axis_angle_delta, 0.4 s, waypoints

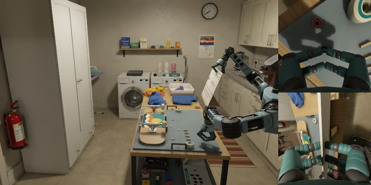R 483 -418 410, 42 13 -90, -86 -27 -44, 0, tips 19 -7 107, 19 5 107, -19 6 107, -19 -7 108. L 436 151 33, 6 1 -100, 99 -13 6, 5, tips 19 10 109, 19 -11 109, -19 -6 107, -19 7 107. Base. Camera 237 1502 738, 45 -85 -26, -88 -47 -1

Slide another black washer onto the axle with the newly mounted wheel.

right position: 0.0 0.0 0.1; rotation: 0.08 -1.00 -0.01 0.1; thumb: 0.0 1.0 -1.0; index: 0.0 -1.3 -1.0; middle: 0.0 -1.4 -1.1; ring: 0.0 1.6 -1.8
left position: 8.8 -0.1 2.2; rotation: 0.28 -0.95 0.12 28.4; gripper: 0.0; thumb: 0.0 -0.3 -0.2; index: 0.0 0.5 -0.3; middle: 0.0 0.1 -0.1; ring: 0.0 -0.1 -0.1
base: 0.0 0.0 0.0
